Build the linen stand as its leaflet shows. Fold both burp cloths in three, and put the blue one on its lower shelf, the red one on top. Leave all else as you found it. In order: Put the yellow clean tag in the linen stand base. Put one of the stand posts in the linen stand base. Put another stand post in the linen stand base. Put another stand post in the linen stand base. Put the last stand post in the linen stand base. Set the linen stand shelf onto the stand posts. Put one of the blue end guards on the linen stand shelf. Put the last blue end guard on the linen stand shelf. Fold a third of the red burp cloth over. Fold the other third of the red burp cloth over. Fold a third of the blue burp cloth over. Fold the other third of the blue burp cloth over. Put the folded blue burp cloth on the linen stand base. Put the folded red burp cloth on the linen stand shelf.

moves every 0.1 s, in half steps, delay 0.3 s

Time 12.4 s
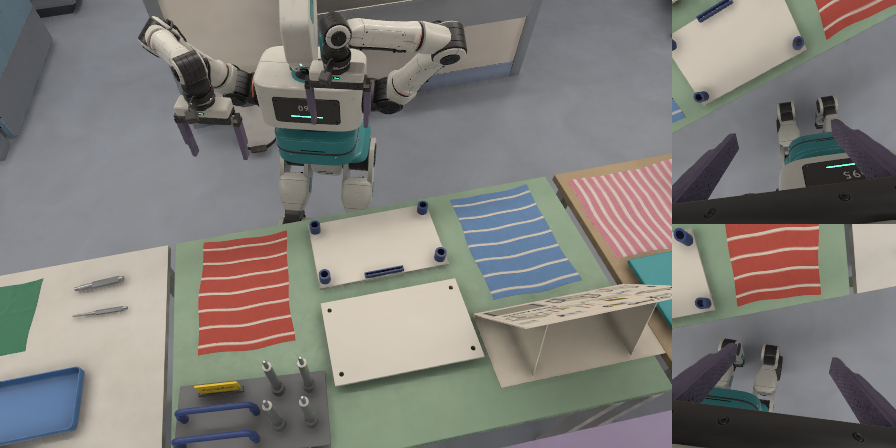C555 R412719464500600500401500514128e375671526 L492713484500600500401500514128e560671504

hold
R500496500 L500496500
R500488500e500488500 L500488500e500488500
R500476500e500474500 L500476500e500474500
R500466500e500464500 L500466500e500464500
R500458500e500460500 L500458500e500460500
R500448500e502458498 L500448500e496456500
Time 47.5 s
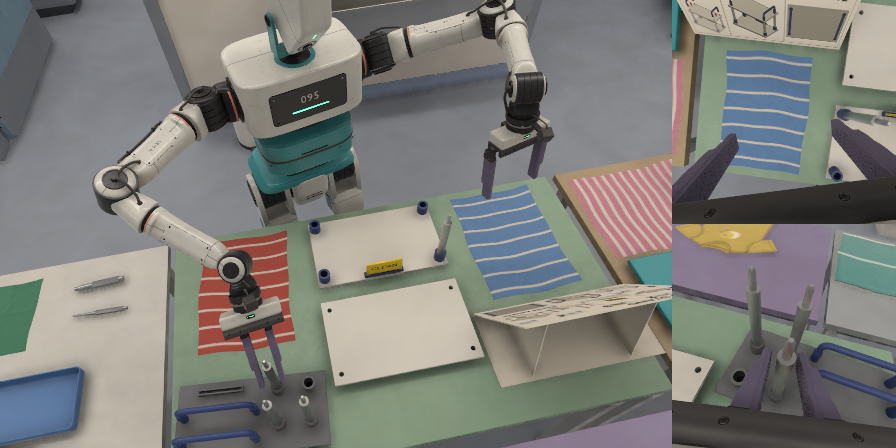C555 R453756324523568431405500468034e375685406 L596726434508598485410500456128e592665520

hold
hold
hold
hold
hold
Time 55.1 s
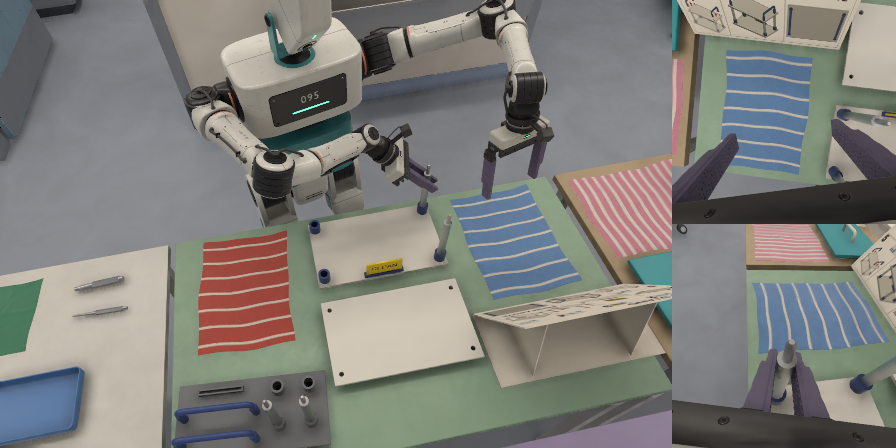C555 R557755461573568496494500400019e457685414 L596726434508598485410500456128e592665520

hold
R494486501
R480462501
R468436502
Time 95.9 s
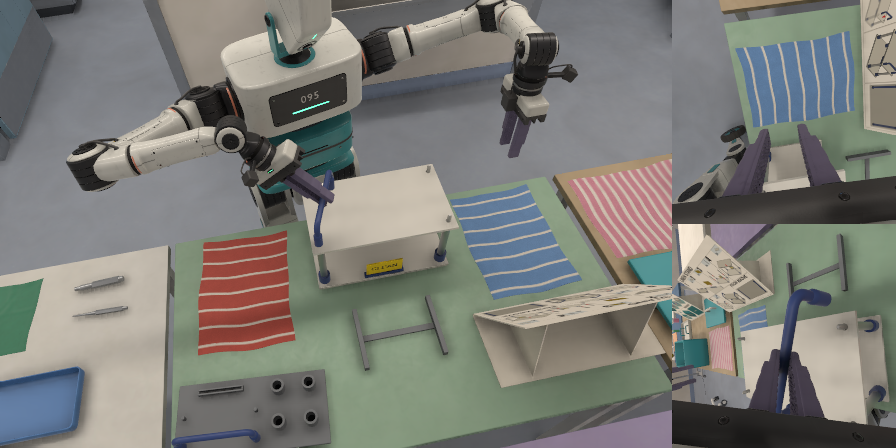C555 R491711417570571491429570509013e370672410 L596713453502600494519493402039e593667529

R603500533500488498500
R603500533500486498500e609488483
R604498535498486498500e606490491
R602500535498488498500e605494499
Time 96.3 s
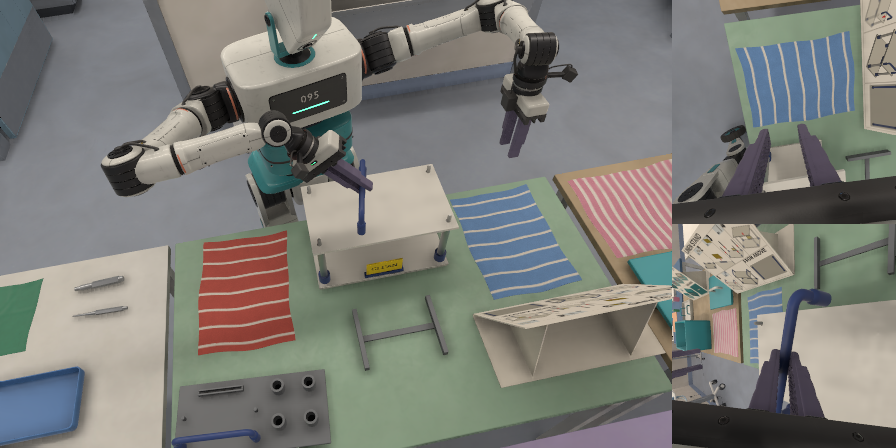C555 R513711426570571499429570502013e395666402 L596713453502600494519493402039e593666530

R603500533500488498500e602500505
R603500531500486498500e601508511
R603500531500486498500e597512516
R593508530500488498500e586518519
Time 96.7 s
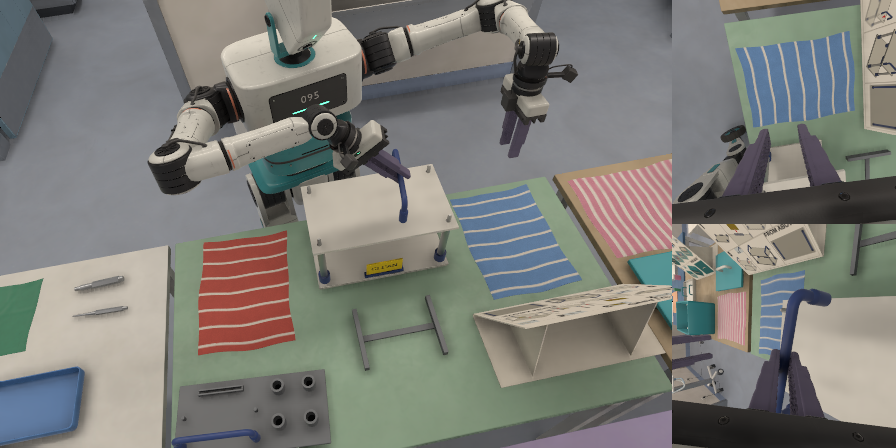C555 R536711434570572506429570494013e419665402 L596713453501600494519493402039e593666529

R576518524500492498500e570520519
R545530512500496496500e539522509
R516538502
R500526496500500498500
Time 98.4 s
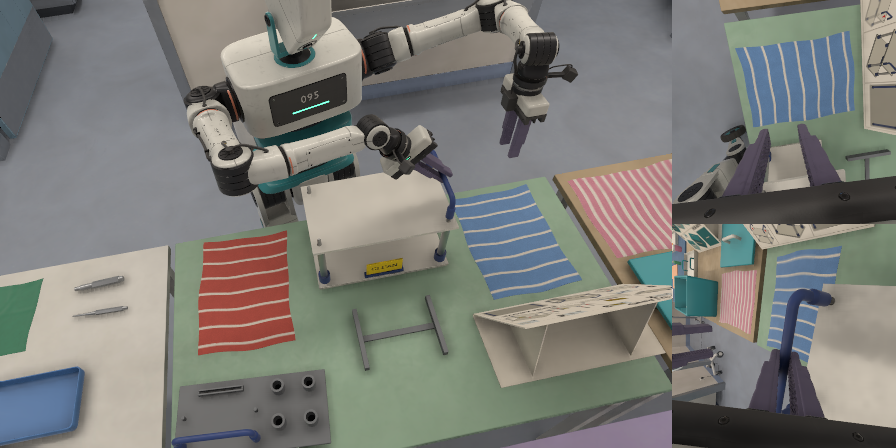C555 R558723441570571513430571487013e440672406 L596713453501600493519493402039e593667530

R500510500
R500510500
R500510500
R498510500
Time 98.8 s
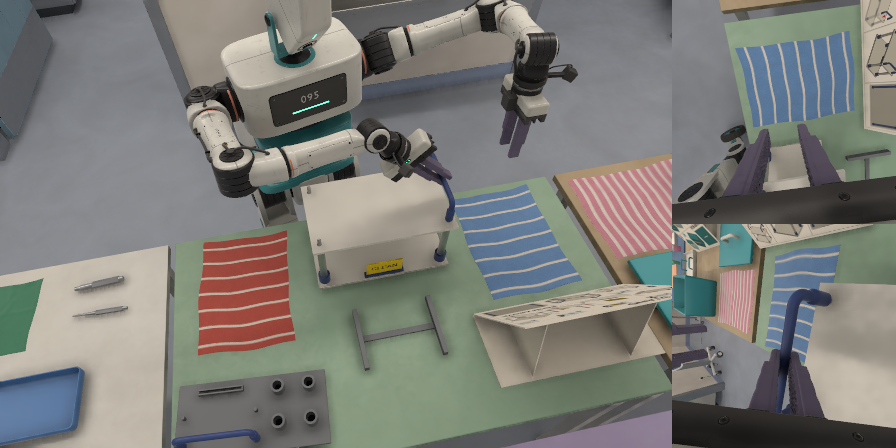C555 R558725441570571513431571487013e441674406 L596713453501600493519493402039e593667530

R498510500
hold
hold
R500500500500500500500
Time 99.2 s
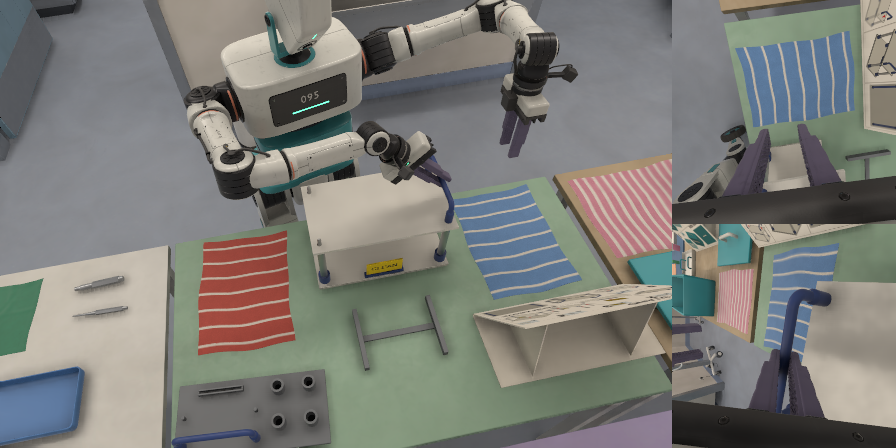C555 R558727442570570513431571487013e440674406 L596713453501600493519493402039e593666530

hold
hold
hold
hold
R500500500500500500523
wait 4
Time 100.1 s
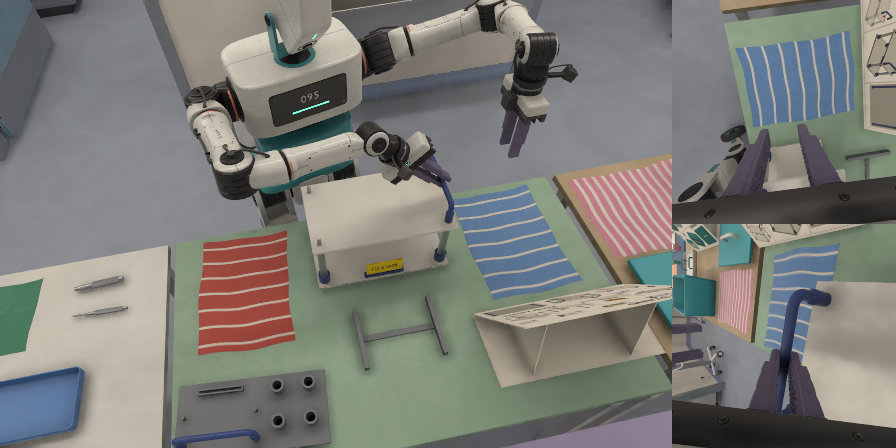C555 R558727442570570513431571487019e440674406 L596713453501600493519493402039e593667530

hold
R492492497
R476474495500500502500
R457458487500502502506
R439448474500508502500
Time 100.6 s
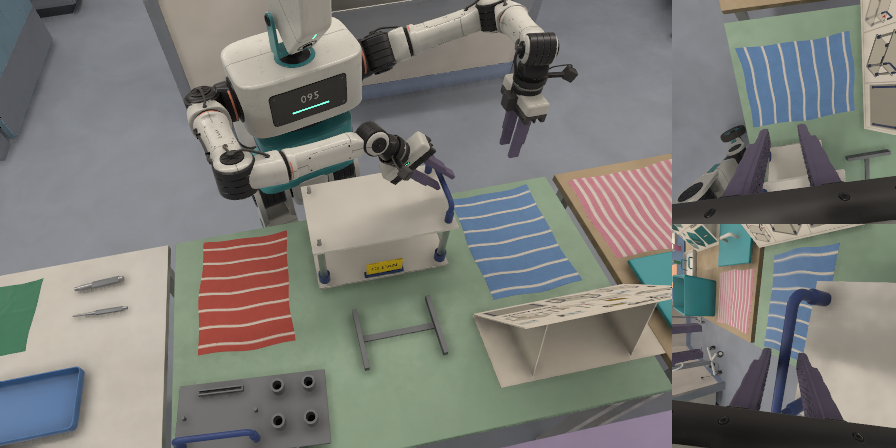C555 R557726442570570513431571487036e440674405 L596713453501600493519493402039e593667530

R425456456502514502500
R421480438502522502500
R421498424503528504500
R419506419503530504500e418490496
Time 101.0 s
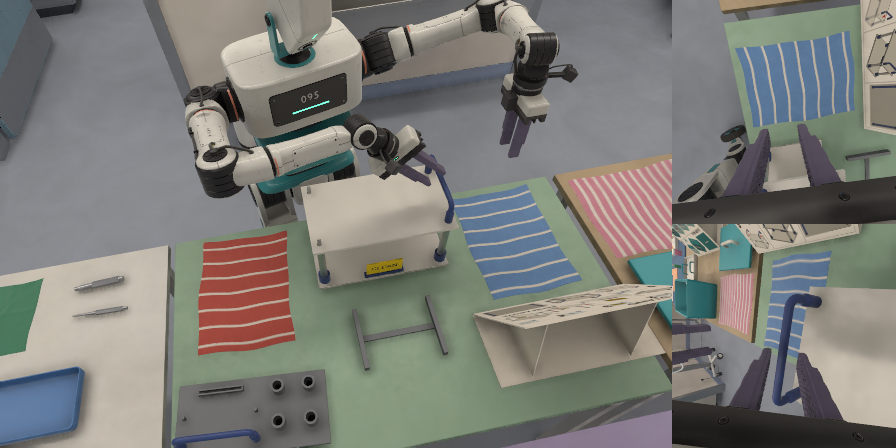C555 R547717437570571510430570490042e427668403 L596713453501600493519493402039e593667530

R419506419503530504500
R419506419503528504500
R419504419503528504500
R419506421501530506500
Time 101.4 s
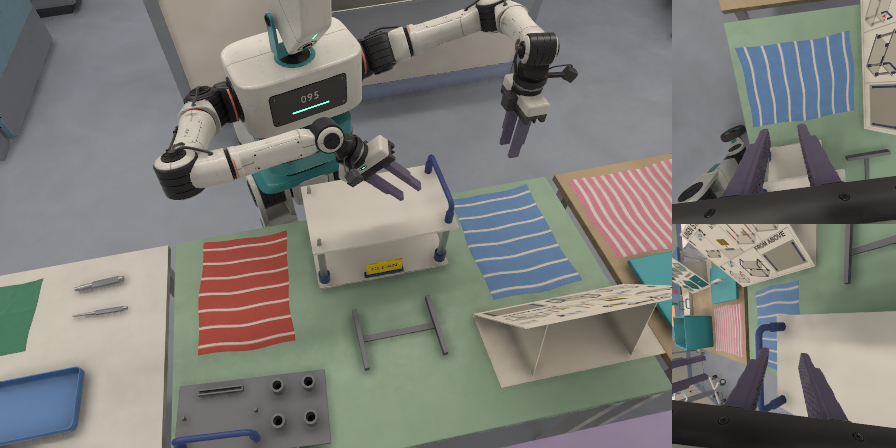C555 R529716420569572497428569507042e408667401 L596713453501600493519493402039e593667530

R419506421501530506500e434498514
R419504421503530504500e433500518
R417504421503530504500e437506518
R417506421501530504500e443508519
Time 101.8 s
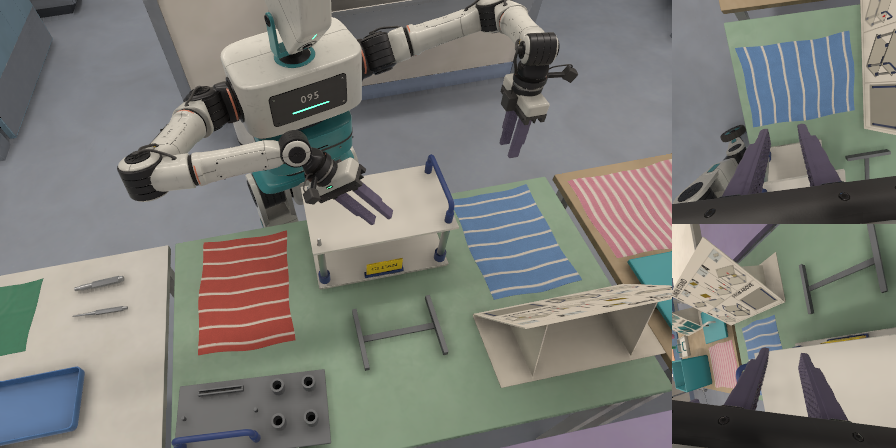C555 R511717402565575484429566524042e391668403 L596713453501600493519493402039e593666530

R419506421501530504500
R419510421503530504500
R417514421503530506500
R417518423501530506500
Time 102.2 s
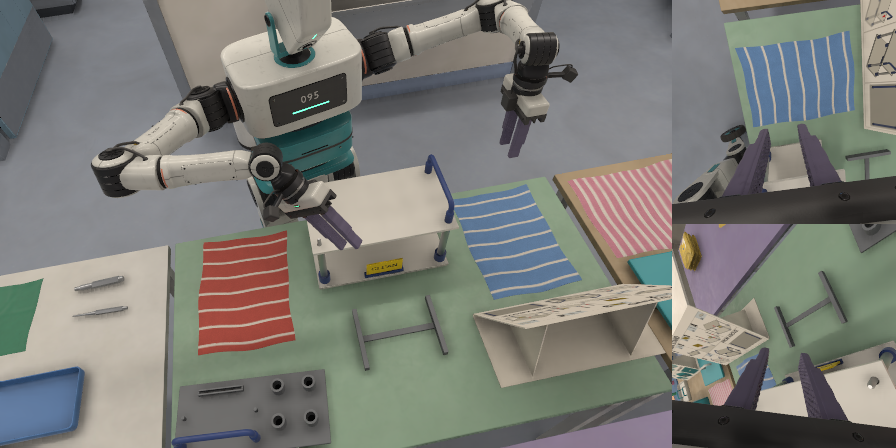C555 R493718385557577471435564541042e378670407 L596713453501600493519493402039e593666530

R419522425501530504500
R419526425503528504500e470510516
R421530426503528504500
R423532426501528504500
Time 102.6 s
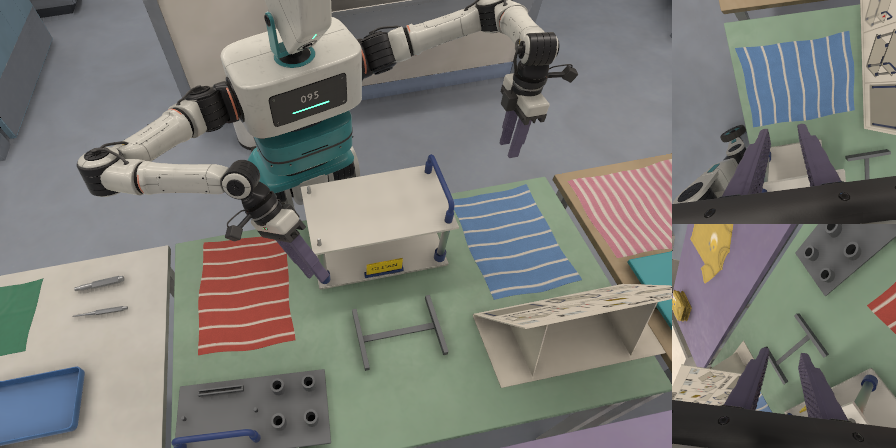C555 R475722367547579461444561557042e369674411 L596713453501600493519493402039e593667530

R420538428501528504500
R420536428501528504500
R420536428501530504500
R420536429501530504500e498508500
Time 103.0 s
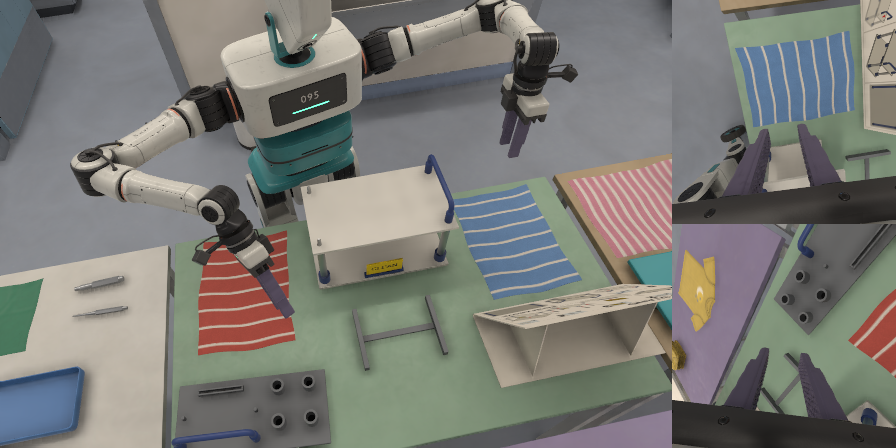C555 R457728350536581454456558569042e364677413 L596713453501600493519493402039e593667530

R420536429501528504500e502502498
R420536429501528504500
R420536429501528504500
R422538428501528504500
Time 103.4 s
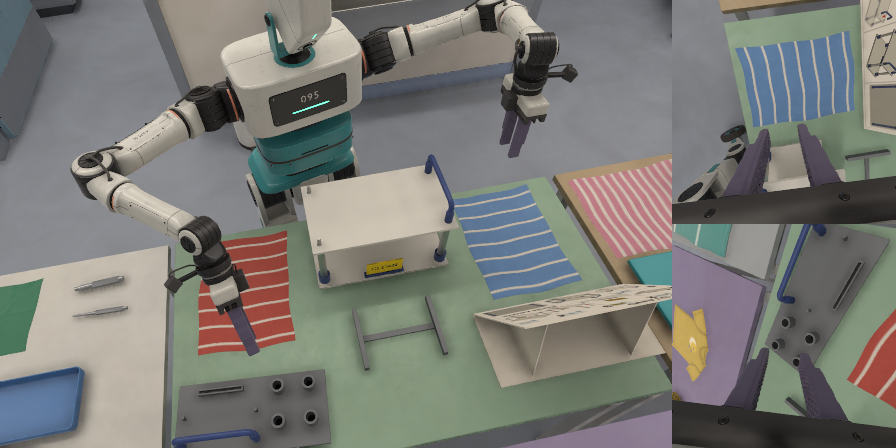C555 R439737334523583449471555578042e364679413 L596712453501600493519493402039e593666530

R434546429500524502500
R456562432500516502500
R475570440500510502500
R494564453
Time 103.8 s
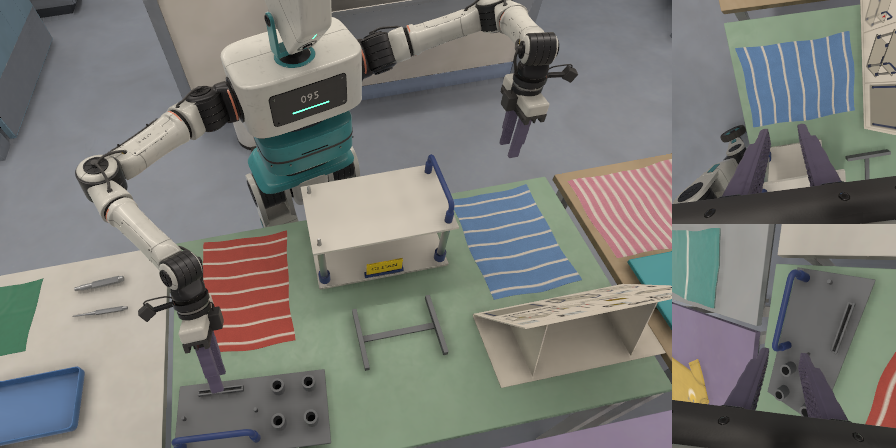C555 R422745318509585448487553584042e368682410 L596713453501600493519493402039e593667530

R504546470
R506520487
hold
R502498500
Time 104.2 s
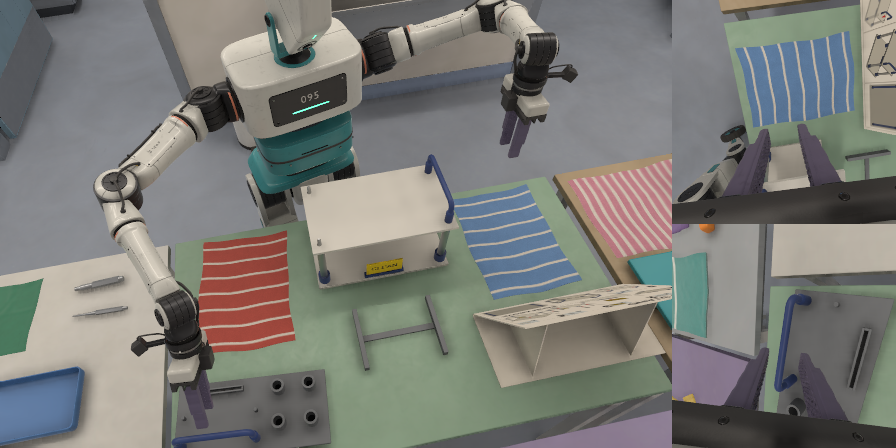C555 R417760306505585448492552585042e377688405 L596713453501600493519493402039e593667530

hold
R500506496500500500488
R501518490
R504532482
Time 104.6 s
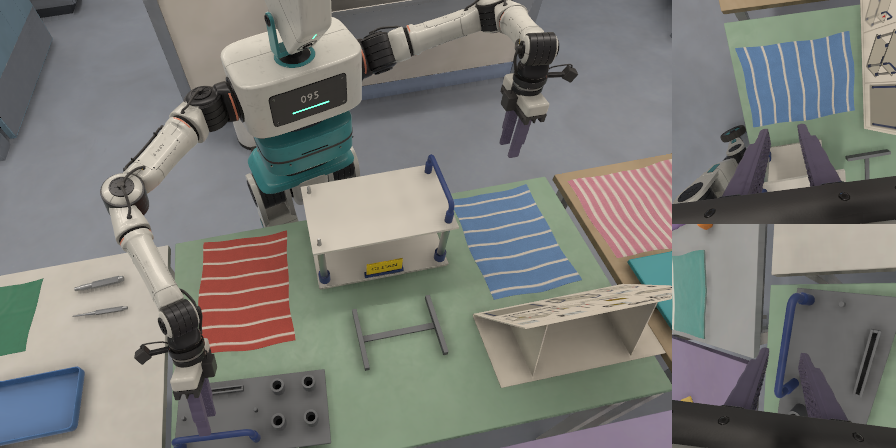C555 R418761305505585447491553584042e377688405 L596713453501600493519493402039e593667530

R505540476
R503540474
R501536478
R502526484
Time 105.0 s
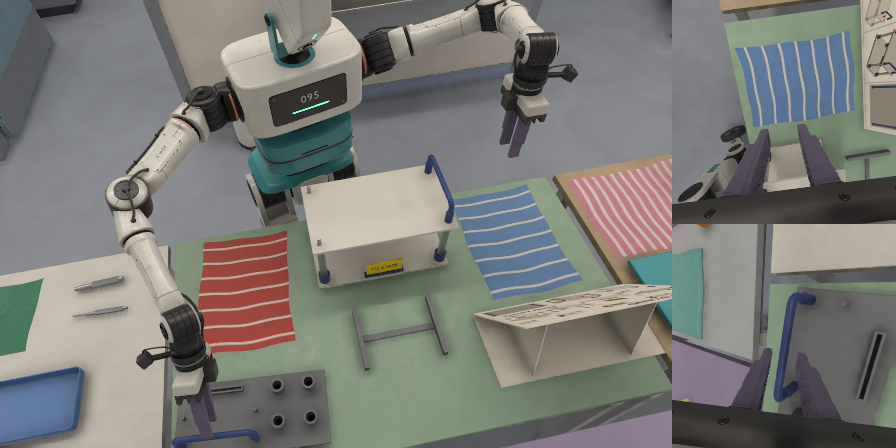C555 R418766302505585448491553585030e382692402 L596713453501600493519493402039e593667530

R501512492
hold
hold
R498500500500500500470
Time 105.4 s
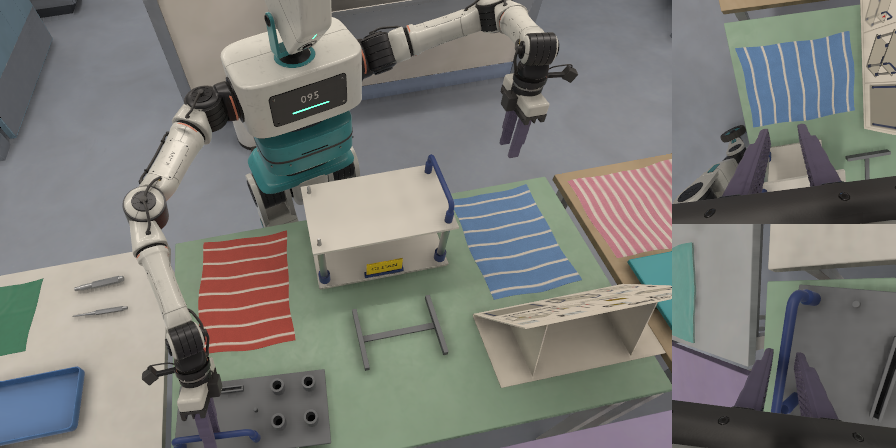C555 R419773298506585448491553585030e388696401 L596713453501600493519493402039e593667530

R500500500
hold
hold
hold
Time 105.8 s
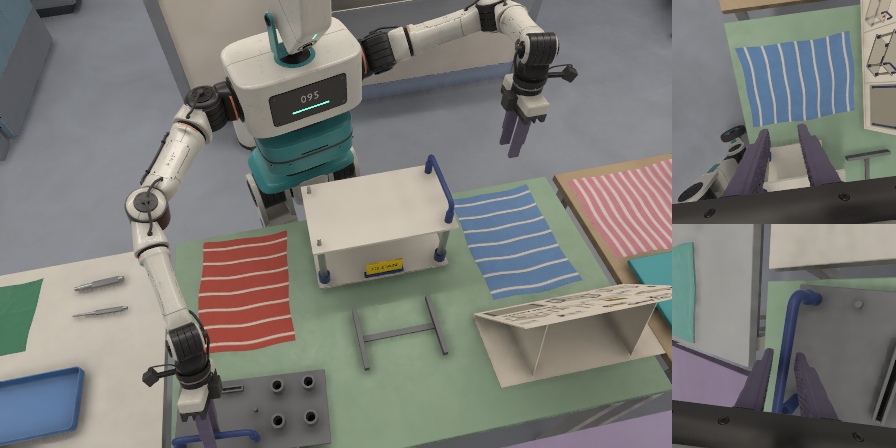C555 R419773298506585447491553584030e387696401 L596713453501600493519493402039e593667530

hold
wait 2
R500470500
R500440502
R498414514e469450508 Le500500498
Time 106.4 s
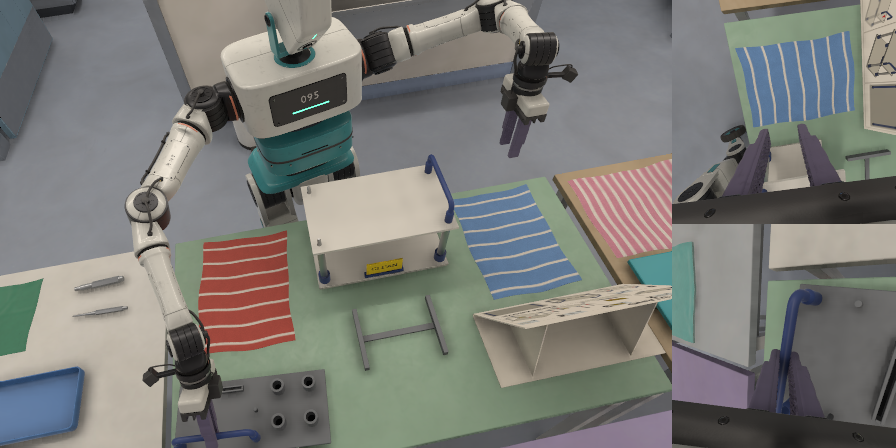C555 R419773298506585447491553584013e387696401 L596713453501600493519493402039e593667530

R496402530
R493398541
R496402550502496500500 L500500500
R504412563502490500500
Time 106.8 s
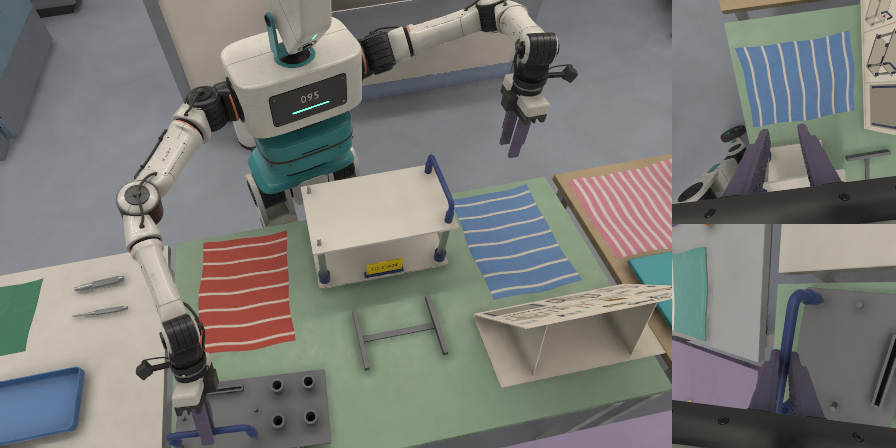C555 R418759300505585447491553584013e380686403 L596713453501600494519493402039e593667529

R514424578500482500500
R525442590500474500500
R534458599502468500500
R540468602502464500500
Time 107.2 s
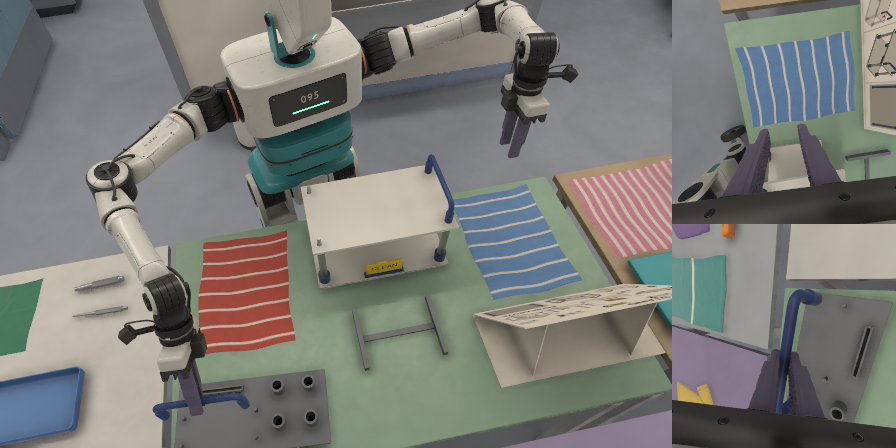C555 R418738313508585447487553584013e367679411 L596713453501600494519493402039e593667529

R541472604502462500500
R541472606504460499500
R541472606502460498500
R541474606502460500500
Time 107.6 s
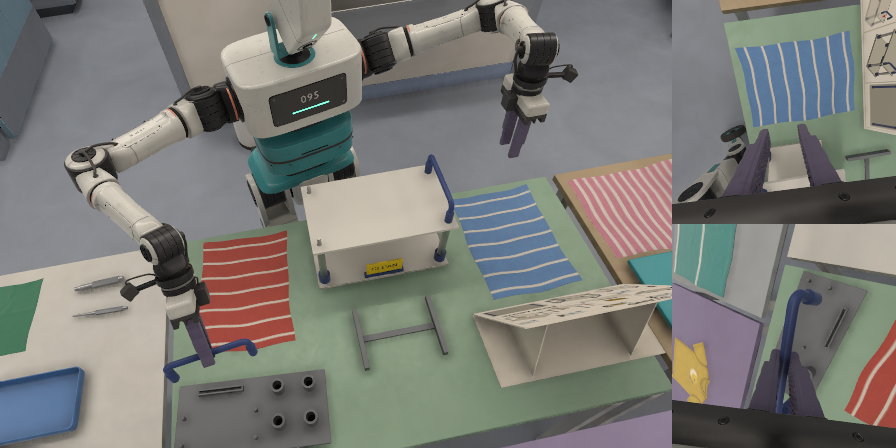C555 R425729335520584450467554578013e355680420 L596713453501600494519493402039e593667529

R541474606502462500500
R541472606502462500500e483498522
R541472608502460500500e485494520
R541472608502460500500
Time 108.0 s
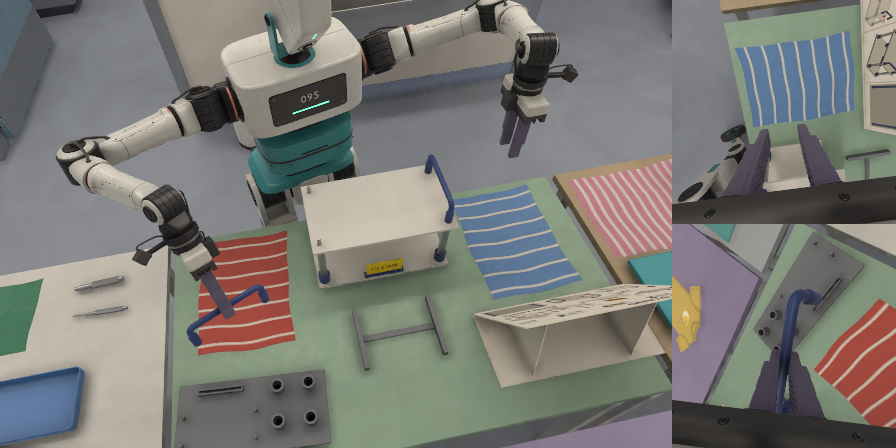C555 R434723358534585459446553565013e349682427 L596713453501600494519493402039e593667529

R541474608502460500500
R541476606502460498500
R544476600502462498500
R551482591502462500500
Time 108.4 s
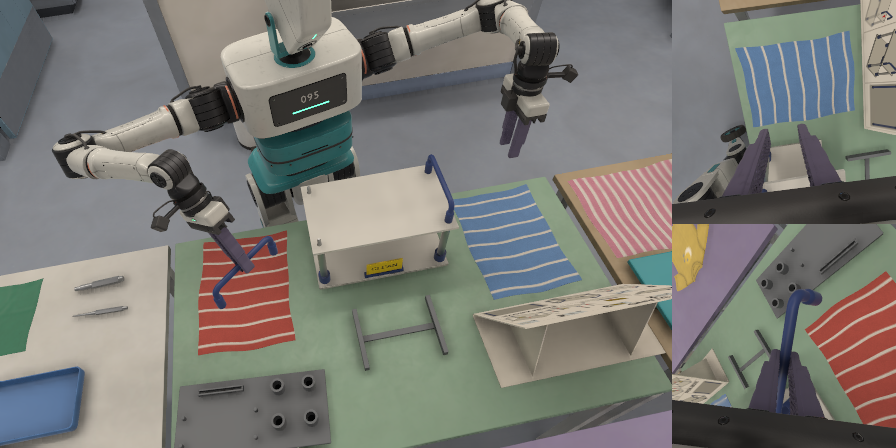C555 R442717382544585470429553547013e346681430 L596713453501600494519493402039e593667529

R556488584502460500500
R561494576502460500500
R566496569500460498500
R569500563500462498500e545468461
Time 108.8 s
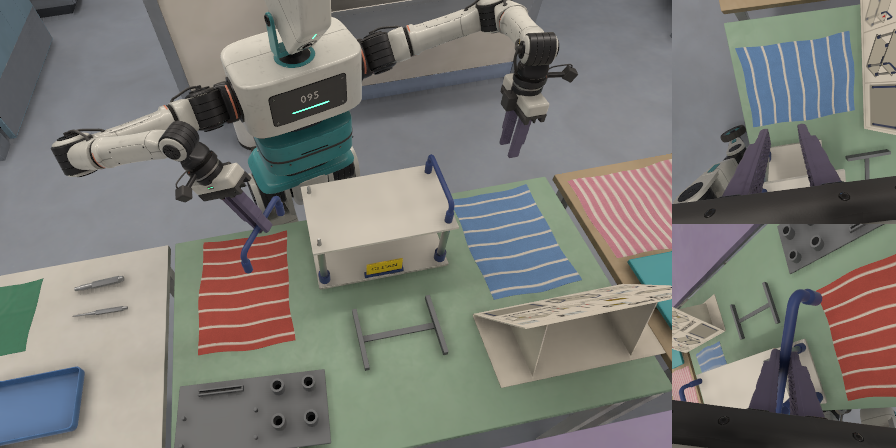C555 R452712403550585484419553525013e349678427 L596713453501600493519493402039e593667529

R567504559500462498500e551466462
R564510554500464498500
R555518547502470498500
R531532528502484500500
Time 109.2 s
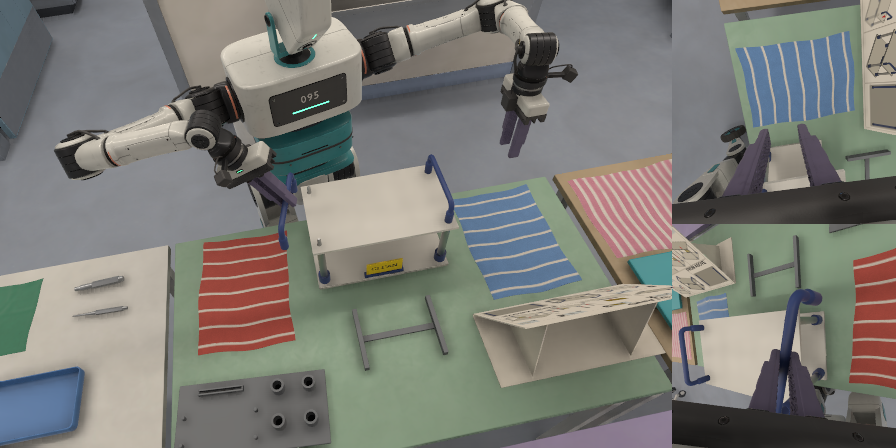C555 R467712418553585500415553500013e359671419 L596713453501600494519493402039e593667529

R509540509500494500500
R500526502
R500508500
hold
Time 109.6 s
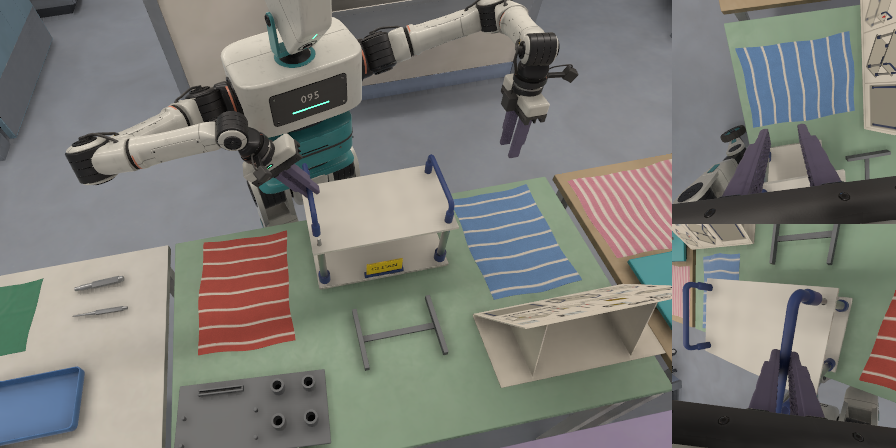C555 R476718426551585510416552485013e367670413 L596713453501600494519493402039e593667529

hold
hold
R498504498
R500508498498500498500
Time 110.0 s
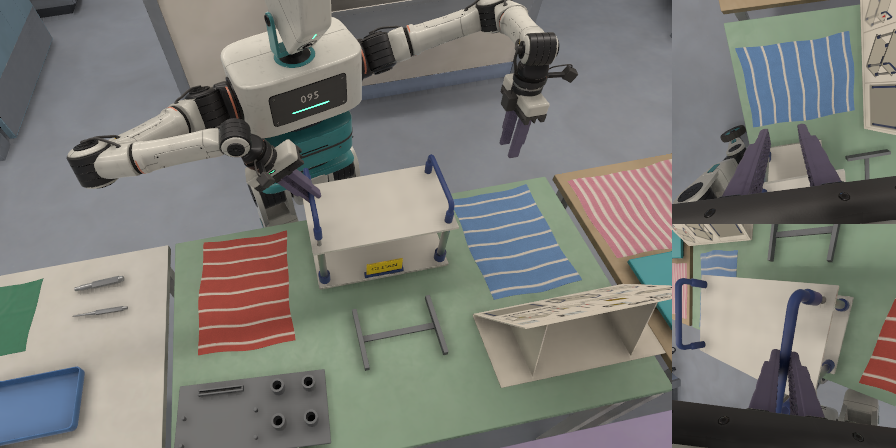C555 R476720426552585510417553484013e366671413 L596713453501600493519493402039e593667529

R500510500
R500512500
R500512500
R500510500
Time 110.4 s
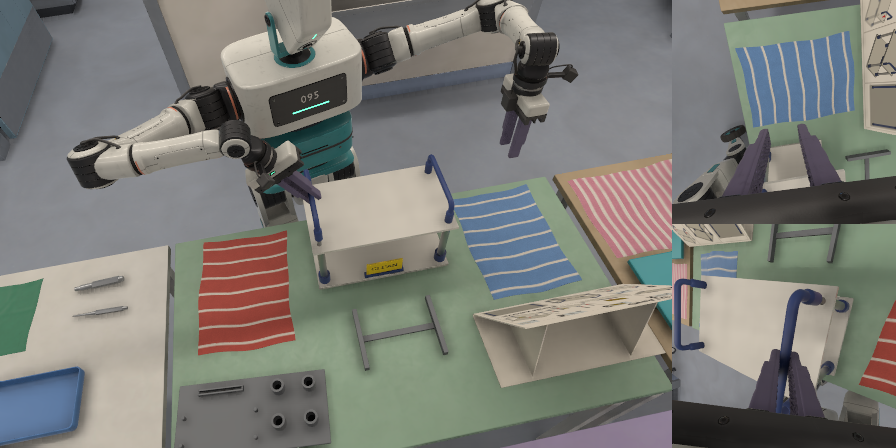C555 R476721426553584509417553484013e366672413 L596713453501600493519493402039e593667529

R500508500
R500510500
R500510500
R500510500
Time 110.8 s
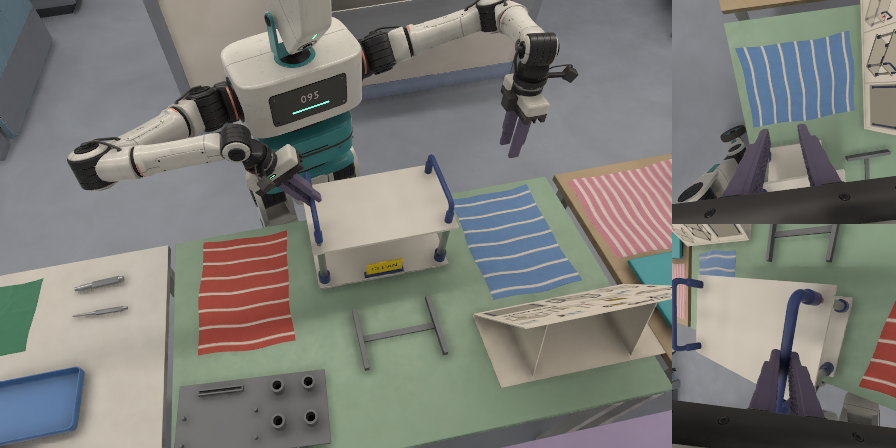C555 R476724426553584509417554484013e366673413 L596713453501600493519493402039e593667529

R500510500
R500510500
R500510500
R500510500e500496502
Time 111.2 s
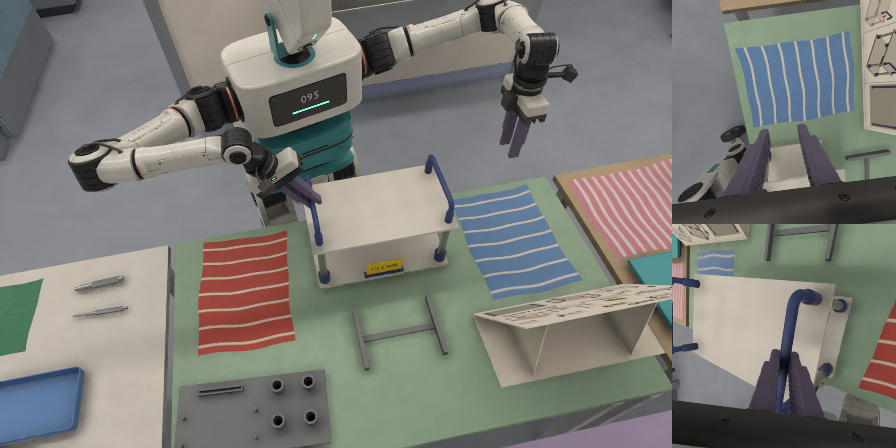C555 R476726426553584509417553484013e366674413 L596713453501600493519493402039e593667529

R500508500
hold
hold
R500500500500500500500
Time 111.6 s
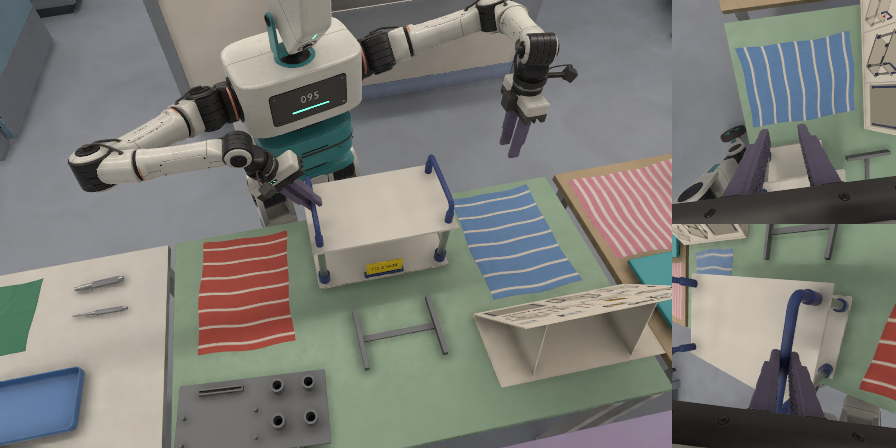C555 R476727426553584510417554484013e365673413 L596713453501600493519493402039e593667529

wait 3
R500500500500500500523 L472498495498498500500
R498498500 L441496489496494500500
R486480498 L415492485494490497500
R474460495500502500525 L398490481494488497500
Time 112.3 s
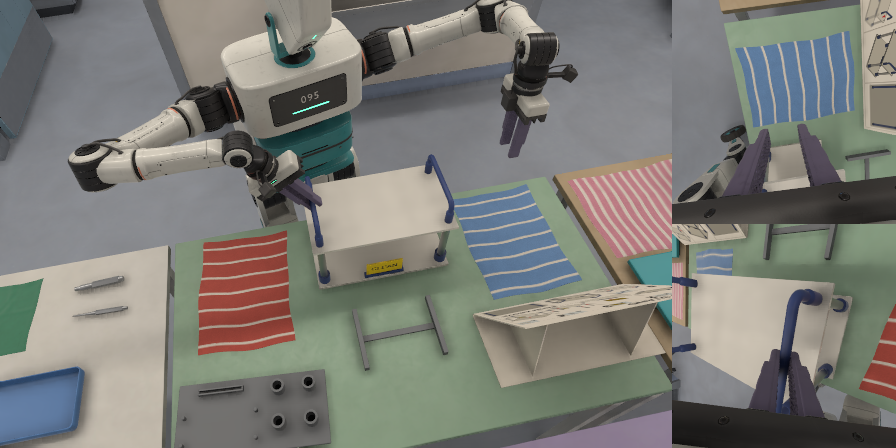C555 R476727426553584510417554484013e365673413 L594713452501600493519493402039e593667529

R463442489502508502500 L390490480494488499500e489468476
R458436483503516504500 L390492480494488499500e485460472
R462452479505526505500 L392492480492488499500e480458463
R469472476507532507500 L392490480492488501500e477458459
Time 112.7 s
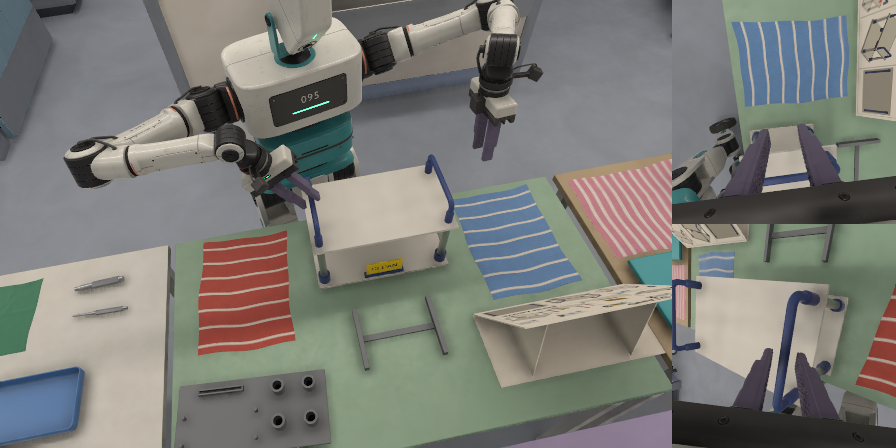C555 R471719425553585508416553487038e361673417 L573711448505599489527488405039e591662526

R473484474507534507500 L390490478494488501500e470454450
R475488473507534507500 L390492478494488499500e463448445
R475490475507534507500 L390490478492490499500e455446444
R475488475505534507500 L390490480492490499500e445446443
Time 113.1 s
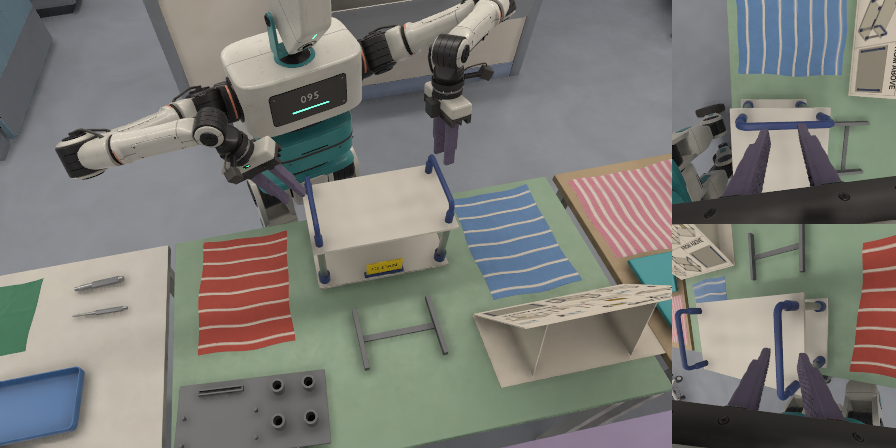C555 R464711420550587501414550509038e357671421 L549709444508598484536483408039e586652516

R475488475505534507500 L390492480494488501500e437448440
R475490477507532507500 L392490478494488501500e429452441
R475490477507532505500 L392488478492488499500e418454443
R473488476505534505500 L390490478492488499500e412458449
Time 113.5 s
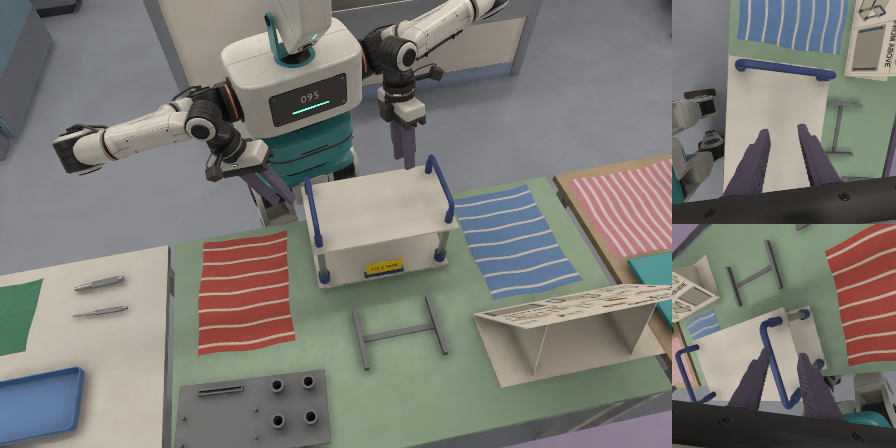C555 R458709414545589493417544534038e356670422 L524707439511597480544477413039e573639502

R473488476505534507500 L390490478492488499500e405462454
R475490477507534507500 L394492481492490499500e404470460
R475488475507534507500 L409494483494492501500e417480469
R475488477505532507500 L431494487496492501500
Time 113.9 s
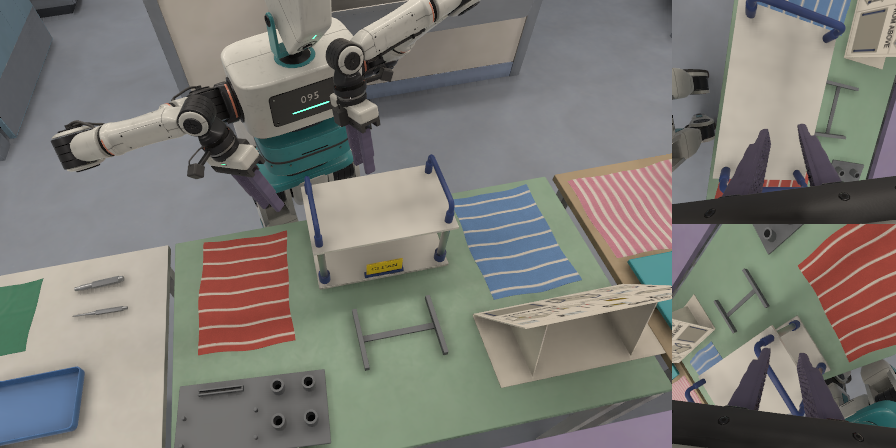C555 R452706409538592487427538556038e356668423 L500705434515596476551472419039e553630490

R480490481503526504500 L465496494
R486494486503520504500 L490498497
R493498493501512504500
hold
